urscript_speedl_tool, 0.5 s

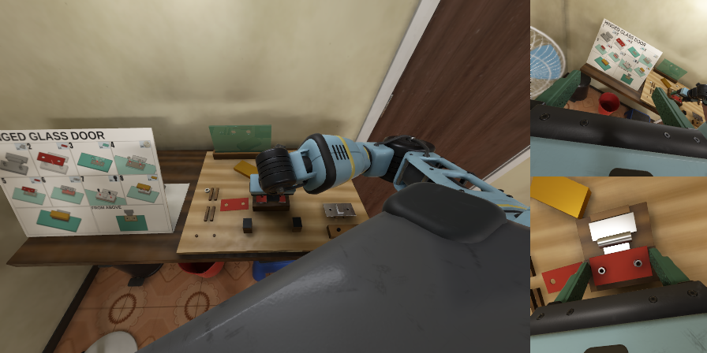R 17 440 329, -1 91 42, 100 0 3, 89. L -413 77 -201, -24 37 90, 94 -14 31, 110. Base. Head -27 48. Camera 1365, 0 74 67, 100 0 0

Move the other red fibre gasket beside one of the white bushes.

speedl(in_tool([0.013, -0.004, -0.027, 0.02, -0.01, -0.04]), a=5) # right
rq_move(20) # right
speedl(in_tool([0.000, 0.000, 0.000, 0.00, 0.00, 0.00]), a=5) # left
rq_move(0) # left
set_base([0.000, 0.000, 0.000])
set_head([0.00, 0.00])
